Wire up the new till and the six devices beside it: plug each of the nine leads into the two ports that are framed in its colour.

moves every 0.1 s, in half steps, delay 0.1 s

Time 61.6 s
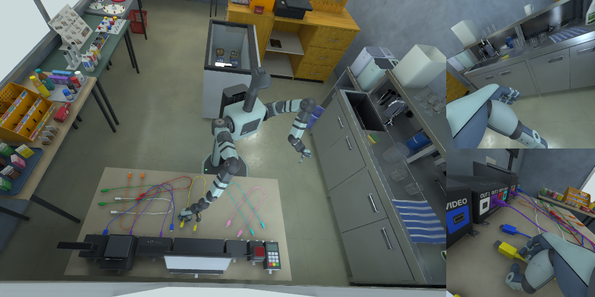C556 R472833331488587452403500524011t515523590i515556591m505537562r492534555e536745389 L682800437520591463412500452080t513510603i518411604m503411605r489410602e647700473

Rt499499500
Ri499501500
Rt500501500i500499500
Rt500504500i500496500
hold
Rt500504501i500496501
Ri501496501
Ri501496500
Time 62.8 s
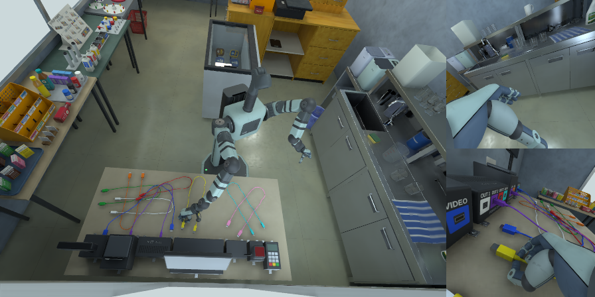C556 R472833331488587452403500524001t515528590i516547592m505537562r492534555e536745389 L682800437520591463412500452080t513510603i518411604m503411605r489410602e647700473

Rt499504500i500497500
Rt500502499i501498499
Rt500506497i501494496m500500498r500500498
Rt501510495i502490494m500500497
R500500502i502490494r500500497
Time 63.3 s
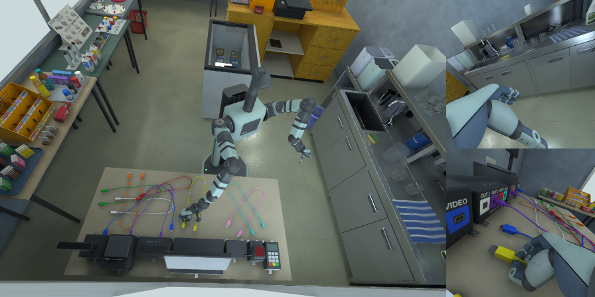C556 R472833331488587452403500524000t515530590i516544591m506537561r492534554e536745389 L682800437520591463412500452080t513510603i518411604m503411605r489410602e647700473

R501492504m500500497
R501482504t500508497i501492496m500500497r500500498
R500468502t500505498i501495498r500500498
R500458502t500504498i500496498m500500497r500500498
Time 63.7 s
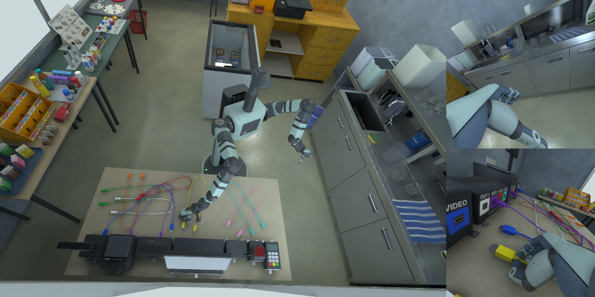C556 R472831331489587452403501524000t515530590i518544592m506537558r492534552e537742389 L682800437520591463412500452080t513510603i518411604m503411605r489410602e647700473

R500462502t501505498i498495497r500500498
R500474502m500500497r500500498
Rr500501498
R500496502
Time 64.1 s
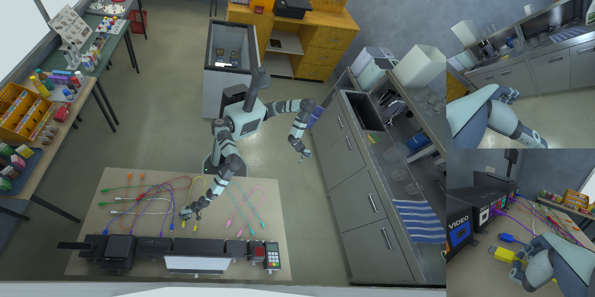C556 R472824331489587452403501524000t514530591i516544592m506537555r492534549e537738390 L682800437520591463412500452080t513510603i518411604m503411605r489410602e647700473

hold
hold
R502486502
R506470501e514486507
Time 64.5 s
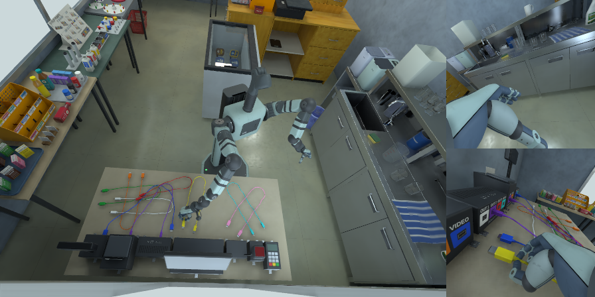C556 R472823331489587452403501524000t514530591i516544592m506537554r492535548e537737390 L682800437520591463412500452080t513510603i518411604m503411605r489410602e647700473

R511448504500498500500
R517432505500496500500
R533432503500490500500
R552444504500486500500
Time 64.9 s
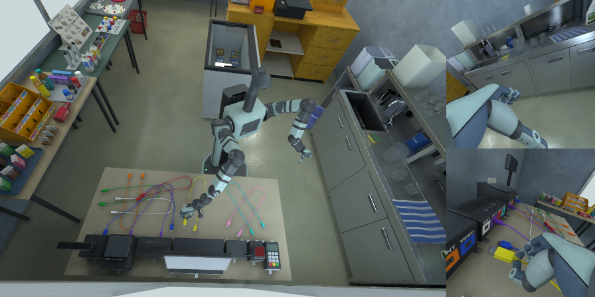C556 R475812331490587451402500522000t514530591i516544592m506537554r492535548e540730393 L682800437520591463412500452080t513510603i518411604m503411605r489410602e647700473

R568470504500484500500
R578498502500484498500
R574522495499490496500
R564538485498500492500
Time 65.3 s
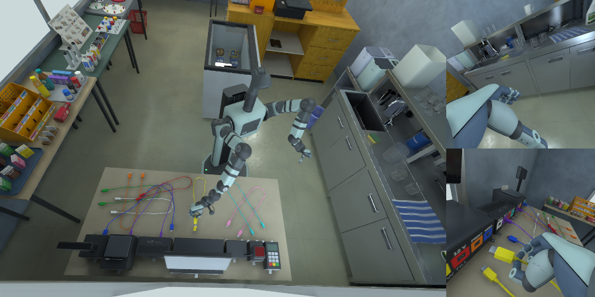C556 R493809331497587450400502510000t514530591i516544592m506537554r492535548e550724399 L682800437520591463412500452080t513510603i518411604m503411605r489410602e647700473

R546548476500510490500
R531548471500516488500
R521542471500516490500
R513530473500512492500
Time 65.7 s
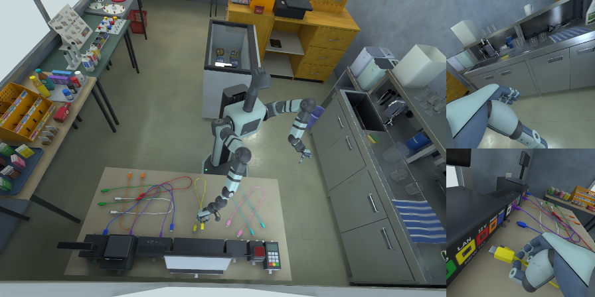C556 R501818325499587451402509518000t514530591i516544592m506537554r492535548e549730397 L682800437520591463412500452080t513510603i518411604m503411605r489410602e647700473

R506518478
R501506484500502498500
R499500486
R500500490
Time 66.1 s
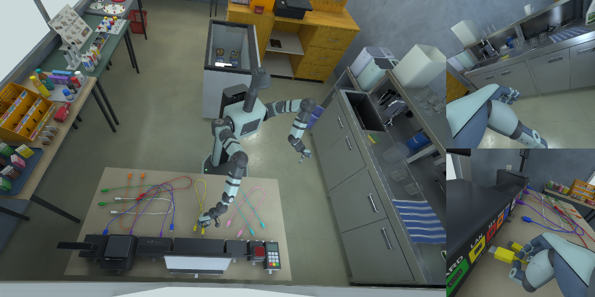C556 R502822320499587451403512522000t514530591i516544592m506537554r492535548e546736393 L682800437520591463412500452080t513510603i518411604m503411605r489410602e647700473

R499498494
R500498498
R500498500
hold
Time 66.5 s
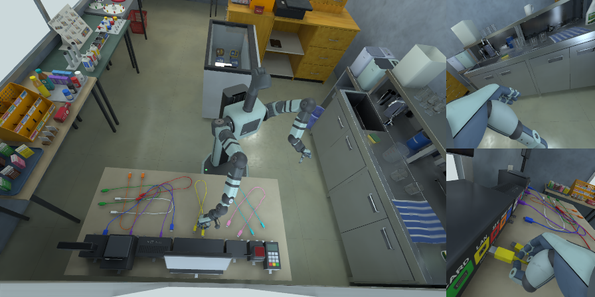C556 R502822318500587451403512522000t514530591i516544592m506537554r492535548e545737393 L682800437520591463412500452080t513510603i518411604m503411605r489410602e647700473

hold
R502502498498500500500
R505504493
R505504493
R503500493
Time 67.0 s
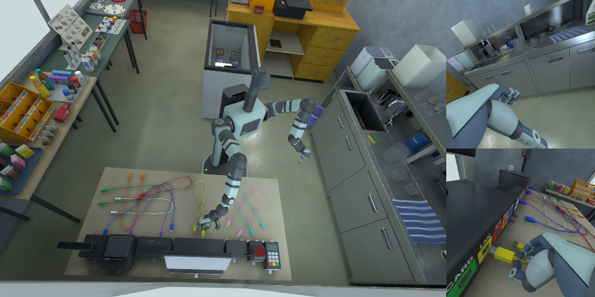C556 R503823317499587450403512522000t514530591i516544592m506537554r492535548e545738392 L682800437520591463412500452080t513510603i518411604m503411605r489410602e647700473

R501498494
R498496492
R499498494498494500500
R501498496498486500500
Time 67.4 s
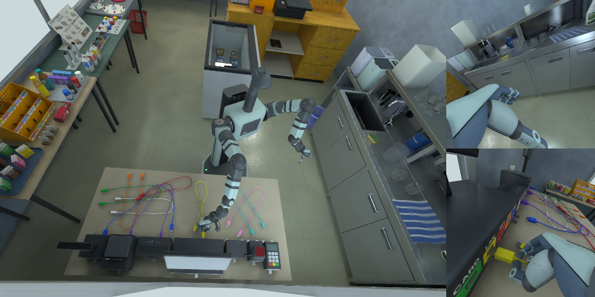C556 R503823315500587450403512520000t514530590i516544592m506537554r492535548e544740392 L682800437520591463412500452080t513510603i518411604m503411605r489410602e647700473

R503496493498484500500t501506498i501494497m500501499r500501499
R500496492498484500500t501507497i501493496e506506501
Rt502508496i502492495e507506503
Rt502509496
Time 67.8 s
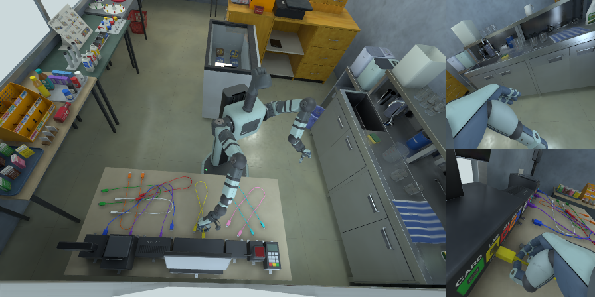C556 R503823314505586450401512511000t513530590i516544592m506538553r492536547e545740392 L682800437520591463412500452080t513510603i518411604m503411605r489410602e647700473

Rt502510495i502491494
Ri502490494
R503498495t502512494i502489493
R504496491500498500500t503513493i503487492
R503496487t503514493
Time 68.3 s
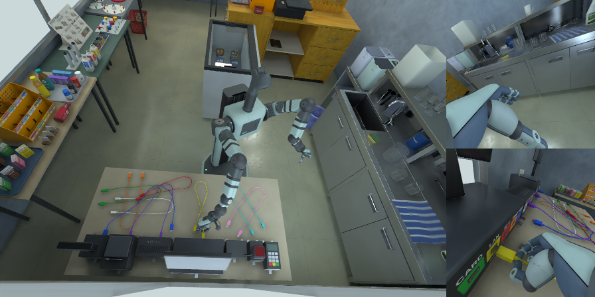C556 R503823314505586450401511510000t514531590i516544591m506538553r492536547e545740392 L682800437520591463412500452080t513510603i518411604m503411605r489410602e647700473

R503498487
R505496485
R509496482
R508496480
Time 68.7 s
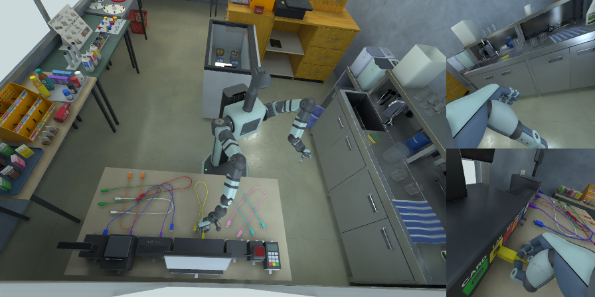C556 R503823313504587450401511511000t512531590i516544592m506538553r492536547e544741392 L682800438520591463412500452080t513510603i518411604m503411605r489410602e647700473

R507496476
R507496474
hold
hold
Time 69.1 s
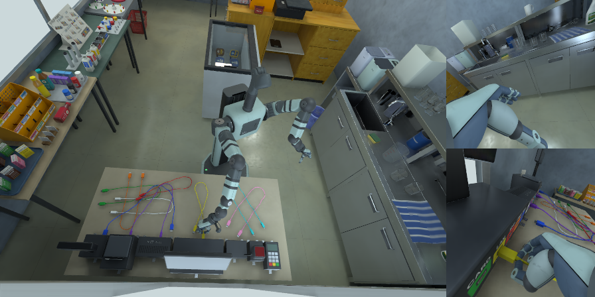C556 R503823312504587451401511511000t512531590i516544592m506538553r492536547e544742391 L682800438520591463412500452080t513510603i518411604m503411605r489410602e647700473

hold
R503494493
R498496502
R498498502t504508496i502492494m500500502r500500501
Rt503500499i500502498m500499506r500499504
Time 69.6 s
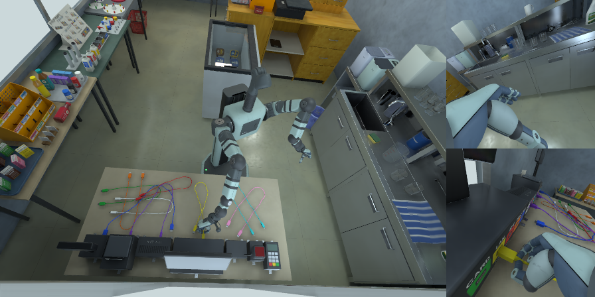C556 R503823312505586450401511510000t512531590i516544592m506538553r492536547e544741391 L682800437520591463412500452080t513510603i518411604m503411605r489410602e647700473

Rt502495501i499509500m500499505r500500506
Rt502494501i499509500m500499507r500498507
Rt501494501i499508501r500499504
Rt501495500i500503500r500499503
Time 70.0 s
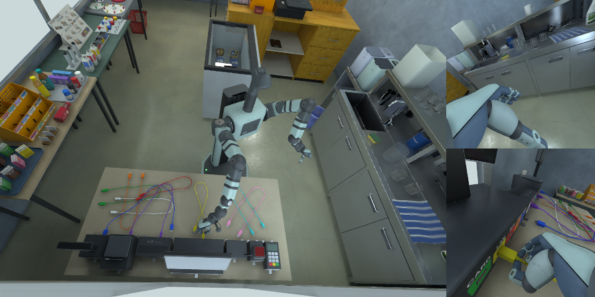C556 R503823312505586450401511510005t514527590i515552591m506536560r492534554e544741391 L682800437520591463412500452080t513510603i518411604m503411605r489410602e647700473

Rt501496501
hold
R501492506t500500501
R502482508t500502500
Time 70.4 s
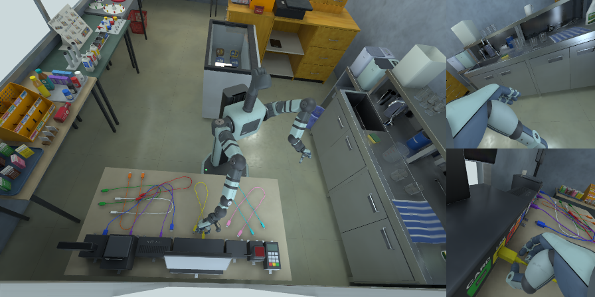C556 R503823312505586450401512510010t515523591i515554591m506536562r492534556e544740392 L682800437520591463412500452080t513510603i518411604m503411605r489410602e647700473

R502468518
R500454529
R493446536
R482446541500498502500t499498500i499502500
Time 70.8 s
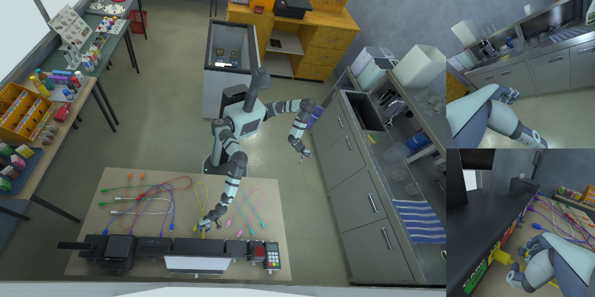C556 R503817315505586450401512510008t515525591i515554591m506536562r492534556e546734394 L682800437520591463412500452080t513510603i518411604m503411605r489410602e647700473

R459456539501496504500t499495500i499505500
R439468531501496506500i499504500
R417482523503496505500
R406490519504494507500e465502487
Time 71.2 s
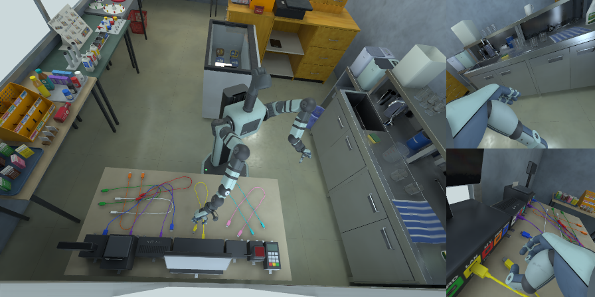C556 R492807323504587450401508507014t514521591i514558592m506536562r492534556e543723397 L682800437520591463412500452080t513510603i518411604m503411605r489410602e647700473

R401492516502492508500e462508483
R404494518502494508500
R412502518502496508500
R424512518501496506500
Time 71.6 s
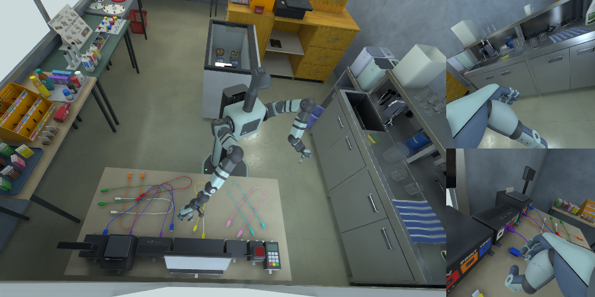C556 R471806327501588452400502503015t514520591i514558592m506536562r492534556e534725393 L682800437520591463412500452080t513510603i518411604m503411605r489410602e647700473

R438526517501496504500
R454538516
R468542515
R478540511
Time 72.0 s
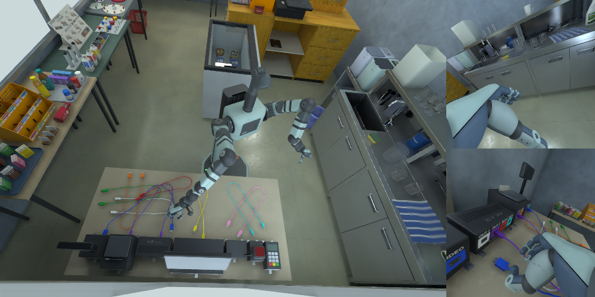C556 R458813329500588453400500500015t514520591i514558592m506536562r492534556e526730390 L682800437520591463412500452080t513510603i518411604m503411605r489410602e647700473

R486530509
R491516508
R497504505
R501500504
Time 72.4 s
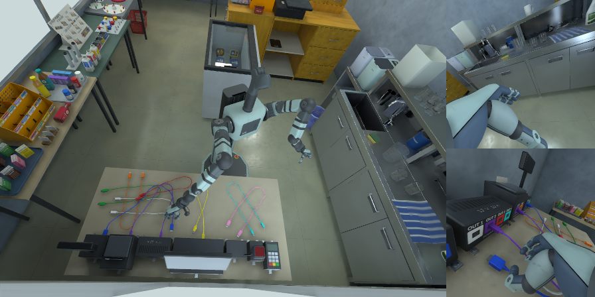C556 R455819331500588453400500500015t514520591i514558592m506536562r492534556e524734389 L682800437520591463412500452080t513510603i518411604m503411605r489410602e647700473

hold
hold
R502506498t500502500i500498500
R503514495502500500500t500504499i500497499r500500499
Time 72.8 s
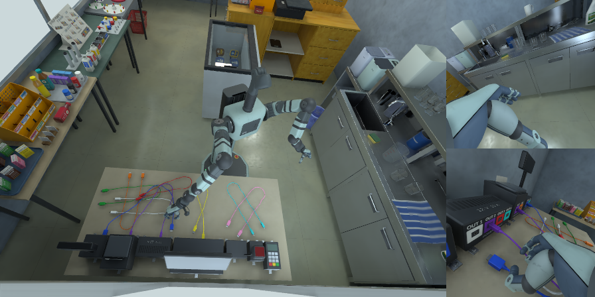C556 R455820330500588453400500500015t514520591i514558592m506536562r492534556e524735389 L682800437520591463412500452080t513510603i518411604m503411605r489410602e647700473

R502526491504502499500t500502500i500499500r500500499
R501534487504502501500t500504499i500497499
R502534489t500499500i500500501r500500501
R503528493t500499500r500500501
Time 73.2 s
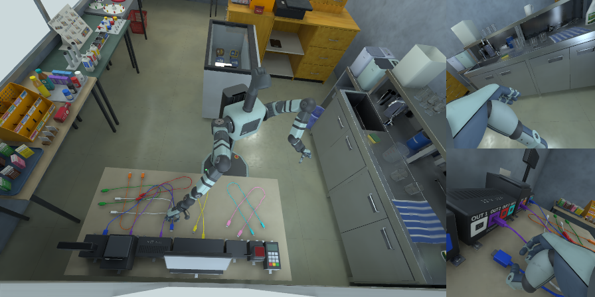C556 R455827328499590456400500501010t514524590i514555591m506536562r492534555e522741387 L682800437520591463412500452080t513510603i518411604m503411605r489410602e647700473

R502518498
R500508502500500500500i500501500
hold
hold
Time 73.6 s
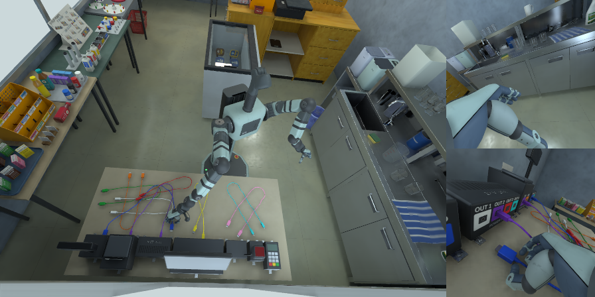C556 R456830327499590456400500501012t514522590i514557592m506536562r492534556e522744387 L682800437520591463412500452080t513510603i518411604m503411605r489410602e647700473

hold
R501504504
R499508504
R499510504e502518498
R500512502
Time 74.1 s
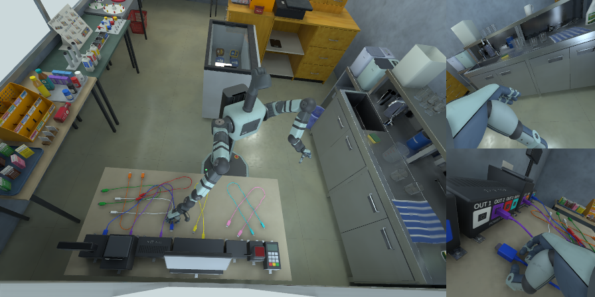C556 R455832327499590456400500501012t514522590i514557592m506536562r492534556e522746387 L682800437520591463412500452080t513510603i518411604m503411605r489410602e647700473

R500508502
R501506504
hold
hold
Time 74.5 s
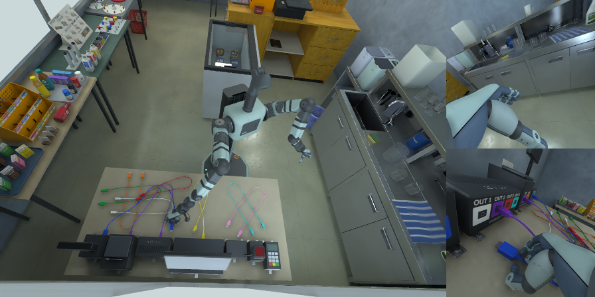C556 R455833327499589455400500501012t515522590i515556591m506536562r492534556e522747387 L682800437520591463412500452080t513510603i518411604m503411605r489410602e647700473

hold
R500504502
R500502502t500501501i500499501
Rt500505500i500496500
Ri500495500
Ri500495500
Ri500496500
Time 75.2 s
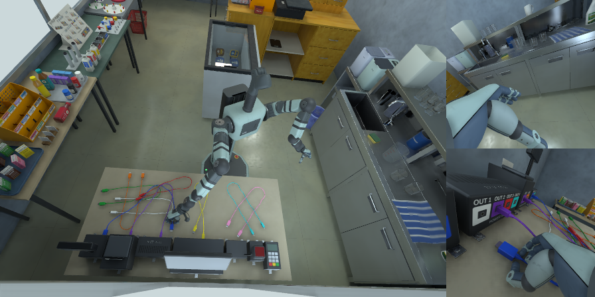C556 R455833327499590456400500501006t515526590i515552591m506536562r492534556e522747387 L682800437520591463412500452080t513510603i518411604m503411605r489410602e647700473

Ri500496501
Rt499502501i500496501
Ri500496501
Rt500503500i501495500
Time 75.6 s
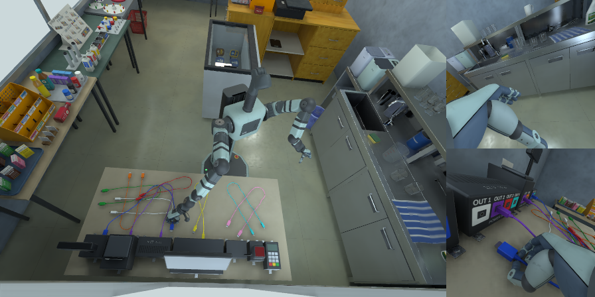C556 R455833327499590456400500501002t515528590i515548592m506536562r492534556e522747387 L682800437520591463412500452080t513510603i518411604m503411605r489410602e647700473

Rt500504500i501495500
Ri500498500
Rt500503499i501497498r500500499
Rt500507497i501493496m500500498r500500497
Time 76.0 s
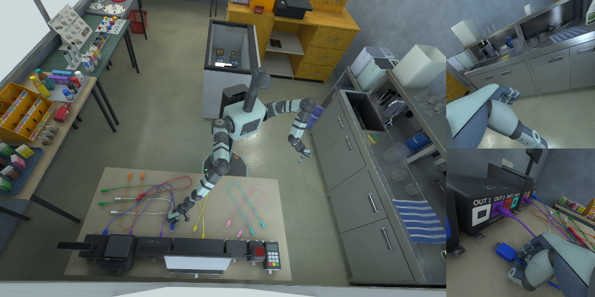C556 R455833327499590456400500501000t515530591i516545592m506536562r492534556e522747387 L682800437520591463412500452080t513510603i518411604m503411605r489410602e647700473

Rt501510495i502490494m500500497
R500500502
R501494504m500500497r500500498
R501484504r500500498
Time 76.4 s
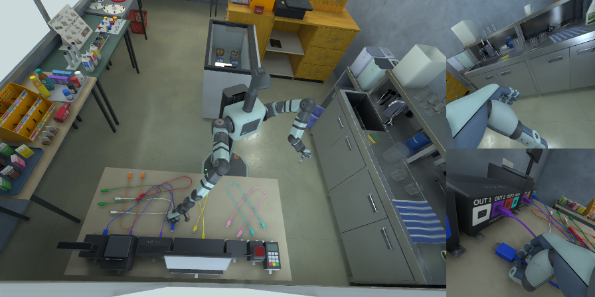C556 R455833327499590456400500501000t515530590i516544591m506536559r492534553e522746387 L682800437520591463412500452080t513510603i518411604m503411605r489410602e647700473

R502468502t500506497i501493496m500500497r500500498
R502458502t500504499i501495498r500500498
R500464502m500500497r500500498
R501476504t500504498r500500498
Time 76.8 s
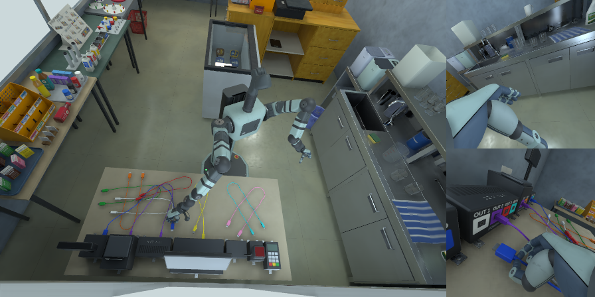C556 R455826327499590456400500501000t515530591i516544592m506536556r492534550e522741387 L682800437520591463412500452080t513510603i518411604m503411605r489410602e647700473

Rt500505498m500501498r500501498
R500494502
hold
hold
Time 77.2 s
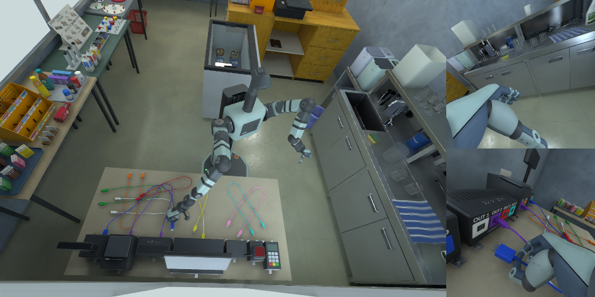C556 R455825327499590456400500501000t515530591i516544592m506537554r492535548e523740388 L682800437520591463412500452080t513510603i518411604m503411605r489410602e647700473

R508496500
R518494498500502498500
R534492495499506496500
R545490493499508496500
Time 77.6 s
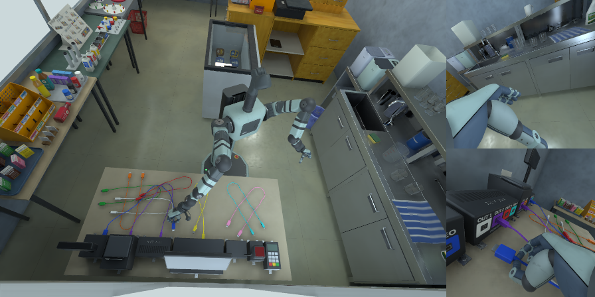C556 R459824327500590456400501503000t515530591i516544592m506537554r492535548e525738388 L682800437520591463412500452080t513510603i518411604m503411605r489410602e647700473

R551488489497508496500
R549488488498506498500
R536494486500506498500
R523498485
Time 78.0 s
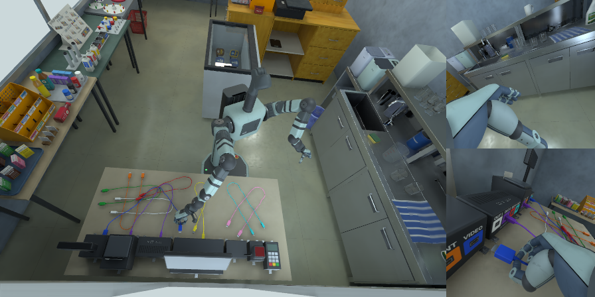C556 R469822323499589455400503508000t514530591i516544592m506537554r492535548e530737389 L682800437520591463412500452080t513510603i518411604m503411605r489410602e647700473

R511500485
R503500485
R500498488
R500498492
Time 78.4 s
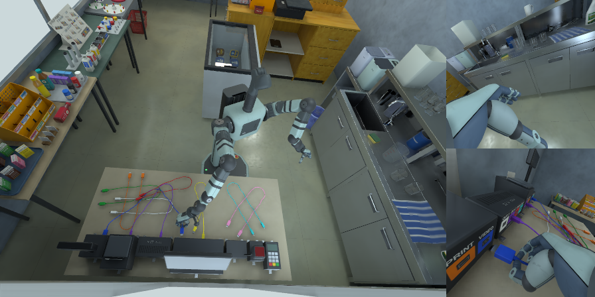C556 R471822320499589455400504509000t514530591i516544592m506537554r492535548e529739388 L682800437520591463412500452080t513510603i518411604m503411605r489410602e647700473

R499498496
R500498498
hold
hold
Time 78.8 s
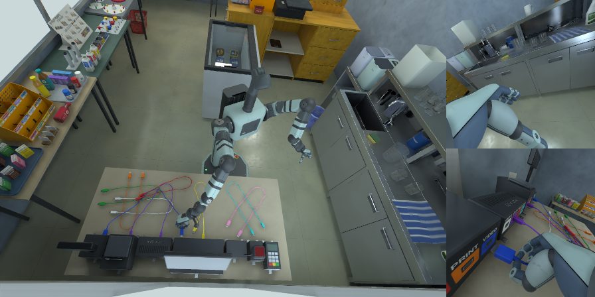C556 R471823319499589455400504509000t514530591i516544592m506537554r492535548e529739388 L682800437520591463412500452080t513510603i518411604m503411605r489410602e647700473

hold
R497498496499508496500
R494500491499514494500
R496500489
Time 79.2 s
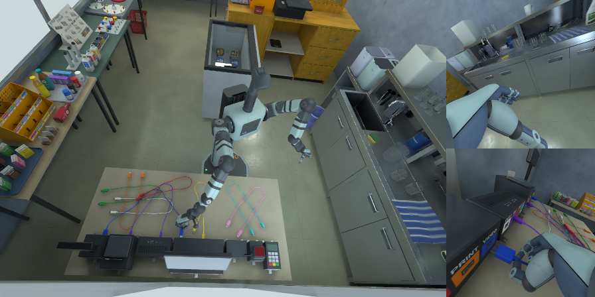C556 R470823318499589455401506513000t514530591i516544592m506537554r492535548e528740388 L682800437520591463412500452080t513510603i518411604m503411605r489410602e647700473

R500498492
R501498494
R501498494
R502496491498496500500
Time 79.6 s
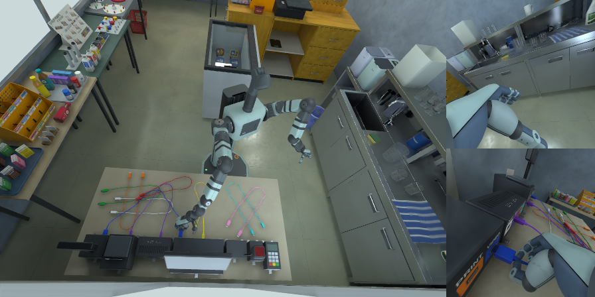C556 R470823315499589455401506515000t514530591i516544592m506537554r492535548e526742387 L682800437520591463412500452080t513510603i518411604m503411605r489410602e647700473

R502496489498490500500t501506497i501494496r500501499
Rt502507497i502493496m500500499
Rt502508496i501492495
Rt503509496i501491494
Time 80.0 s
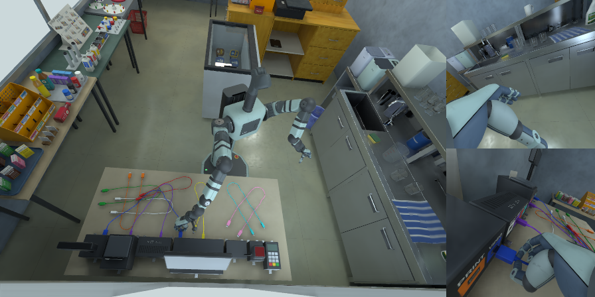C556 R469823315500589455401506512000t514530590i520544592m506537553r492536547e525742387 L682800437520591463412500452080t513510603i518411604m503411605r489410602e647700473

R508494490498496498500
Rt502510495i497491494
Rt503509496i501490494
hold
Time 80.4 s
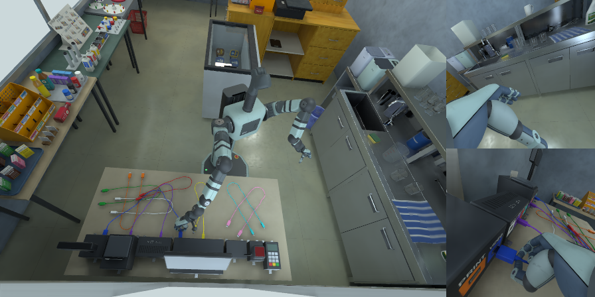C556 R470823314501589454401507511000t513531589i516544592m506537553r492536547e525742387 L682800437520591463412500452080t513510603i518411604m503411605r489410602e647700473

Rt503510495i502488493
R507498493t504512494i503487491
R508500488
R511500483
R514498481t504512495
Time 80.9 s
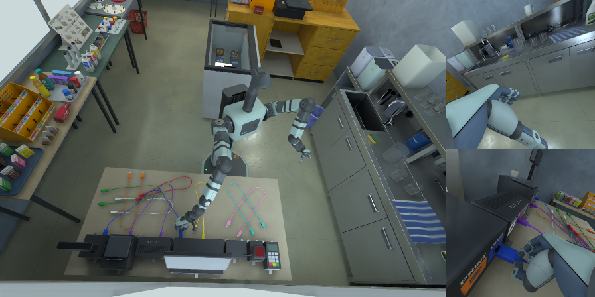C556 R470823314501589454401507511000t512532588i516544591m506537553r492536547e525743387 L682800437520591463412500452080t513510603i518411604m503411605r489410602e647700473

R514498479
R510498478
R509496476
R511492473i502488493
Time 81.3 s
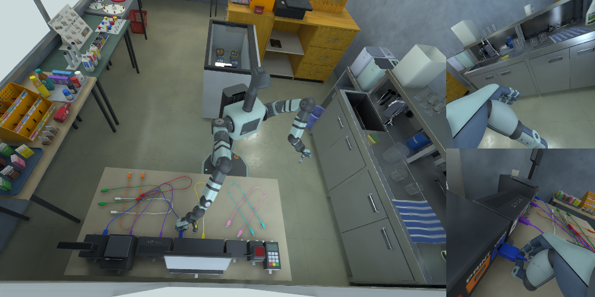C556 R470824313501589455401506512000t513535588i516543590m506537553r492536547e524745387 L682800437520591463412500452080t513510603i518411604m503411605r489410602e647700473

R511492473
hold
hold
hold
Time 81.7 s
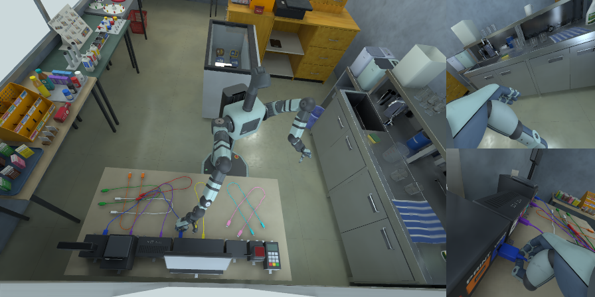C556 R470824313500589455401506512000t513535588i516543590m506537553r492536547e524745387 L682800438520591463412500452080t513510603i518411604m503411605r489410602e647700473

hold
R509498474
R506500472
R507500474
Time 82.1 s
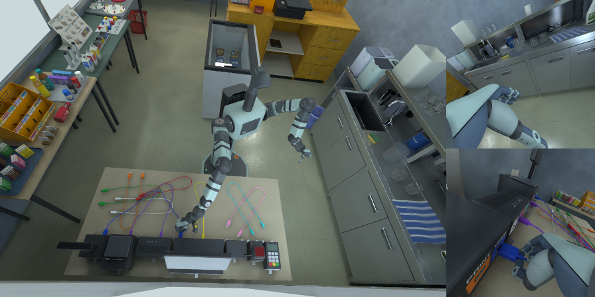C556 R470825312501589454401507511000t513535589i516542590m506537553r492536547e524746387 L682800438520591463412500452080t513510603i518411604m503411605r489410602e647700473

hold
Rt503510494i502488492
hold
R507490486
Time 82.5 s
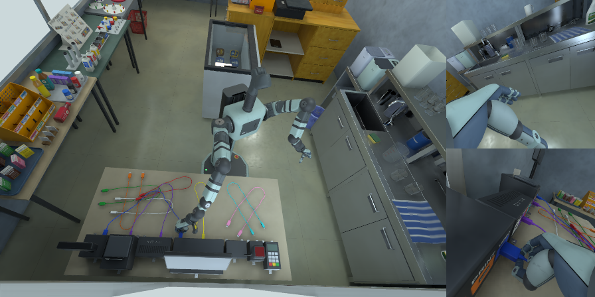C556 R470825312501589455401507511000t513535589i516542590m506537553r492536547e524746387 L682800437520591463412500452080t513510603i518411604m503411605r489410602e647700473

R504492497
R502496510e515494501
R502496512t503505497i501495496m500500502r500499501
Rt502494501i499507500m499499506r500498505
